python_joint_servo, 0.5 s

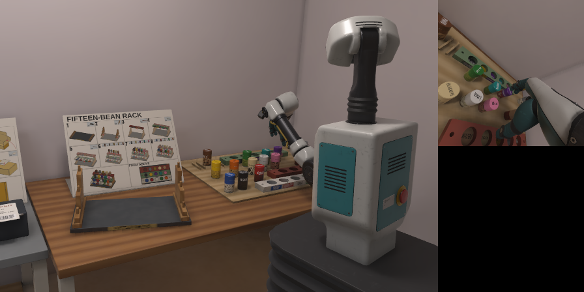R joints 55 18 76 -12 -87 7, 632 -463 158, 1 -31 -95, 90 -42 14, 91, tips 15 -6 124, 24 100 126, 6 100 125, -10 40 66, -21 39 60. Torso joints 290. Base. Camera -457 871 612, 71 -65 -28, -66 -75 4
arm.servo_j([0.968, 0.313, 1.327, -0.217, -1.512, 0.119])
arm.gripper.move(0.091)
arm.move_thumb(0.015, -0.006, 0.124)
arm.move_index(0.024, 0.100, 0.126)
arm.move_middle(0.006, 0.100, 0.125)
arm.move_ring(-0.010, 0.040, 0.066)
arm.move_little(-0.021, 0.039, 0.060)
torso.move(0.290)
base.move(0.000, 0.000, 0.000)

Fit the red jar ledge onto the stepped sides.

arm.servo_j([0.932, 0.337, 1.274, -0.340, -1.549, 0.496])
arm.move_index(0.024, 0.099, 0.125)
arm.move_little(-0.021, 0.039, 0.059)
base.move(0.000, 0.000, -0.001)
